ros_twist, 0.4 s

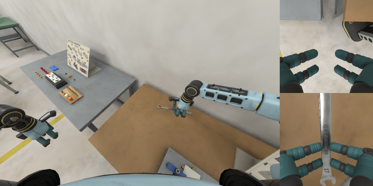R 438 -242 113, -2 12 -99, 99 -13 -4, 10, tips 19 -14 108, 19 13 108, -19 14 107, -19 -14 108. L 273 450 162, 0 1 -100, -58 -82 -1, 29, tips 19 23 109, 19 -23 109, -19 -23 109, -19 23 109. Base. Head 0 50. Camera 129 1 668, 65 0 -76, 0 -100 0

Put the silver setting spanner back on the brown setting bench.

right_twist: {linear: {x: 0.113, y: -0.107, z: -0.019}, angular: {x: -0.10, y: 0.01, z: -0.43}}
right_gripper: {position: 0.000}
right_thumb: {thumb_x: 0.000, thumb_y: 0.000, thumb_z: 0.000}
right_index: {index_x: 0.000, index_y: 0.000, index_z: 0.000}
right_middle: {middle_x: 0.000, middle_y: 0.000, middle_z: 0.000}
right_ring: {ring_x: 0.000, ring_y: 0.000, ring_z: 0.000}
left_twist: {linear: {x: 0.000, y: 0.000, z: 0.000}, angular: {x: 0.00, y: 0.00, z: 0.00}}
left_gripper: {position: 0.030}
left_thumb: {thumb_x: 0.000, thumb_y: 0.000, thumb_z: 0.000}
left_index: {index_x: 0.000, index_y: 0.000, index_z: 0.000}
left_middle: {middle_x: 0.000, middle_y: 0.000, middle_z: 0.000}
left_ring: {ring_x: 0.000, ring_y: 0.000, ring_z: 0.000}
cmd_vel: {linear: {x: 0.000, y: 0.000}, angular: {z: 0.000}}
head: {pan: 0.00, tilt: 0.00}
